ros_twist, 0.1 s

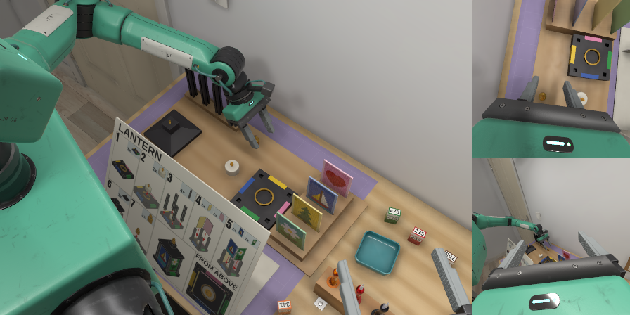R 394 -329 472, 47 88 -7, 88 -47 1, 110. L 545 147 84, 12 -49 -87, -97 -24 0, 52. Camera 145 -396 1035, 28 47 -84, 82 -57 -5

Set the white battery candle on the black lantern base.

right_twist: {linear: {x: 0.000, y: 0.000, z: 0.000}, angular: {x: 0.00, y: 0.00, z: 0.00}}
right_gripper: {position: 0.110}
left_twist: {linear: {x: -0.079, y: -0.047, z: 0.021}, angular: {x: -0.16, y: -0.05, z: 0.01}}
left_gripper: {position: 0.052}
